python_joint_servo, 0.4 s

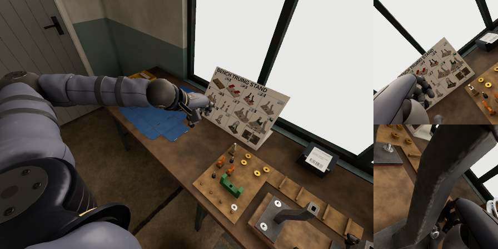R joints 61 73 -105 105 27 -22 57, 455 -345 42, 0 0 -100, 95 31 0, 21, tips 17 22 106, 17 72 108, 6 44 74, -10 41 64, -21 38 58. L joints 84 74 -90 130 47 -53 55, 500 239 298, 20 -6 -98, -95 25 -21, 21, tips 17 -22 106, 17 -72 108, 6 -43 74, -10 -40 66, -21 -39 60. Torso joints 745. Base. Head 34 45. Camera 117 45 708, 58 39 -71, 56 -83 0
right.servo_j([1.058, 1.276, -1.828, 1.833, 0.468, -0.383, 0.987])
right.gripper.move(0.021)
right.move_thumb(0.017, 0.022, 0.106)
right.move_index(0.017, 0.072, 0.108)
right.move_middle(0.006, 0.044, 0.074)
right.move_ring(-0.010, 0.041, 0.064)
right.move_little(-0.021, 0.038, 0.058)
left.servo_j([1.471, 1.297, -1.563, 2.277, 0.824, -0.927, 0.968])
left.gripper.move(0.021)
left.move_thumb(0.017, -0.022, 0.106)
left.move_index(0.017, -0.072, 0.108)
left.move_middle(0.006, -0.043, 0.074)
left.move_ring(-0.010, -0.040, 0.066)
left.move_little(-0.021, -0.039, 0.060)
torso.move(0.745)
base.move(0.000, 0.000, 0.000)
head.move(0.593, 0.794)

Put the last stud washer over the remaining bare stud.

right.servo_j([1.129, 1.320, -1.847, 1.893, 0.566, -0.416, 0.903])
right.move_thumb(0.016, 0.022, 0.107)
right.move_ring(-0.010, 0.041, 0.065)
right.move_little(-0.021, 0.039, 0.059)
left.gripper.move(0.020)
left.move_thumb(0.016, -0.023, 0.106)
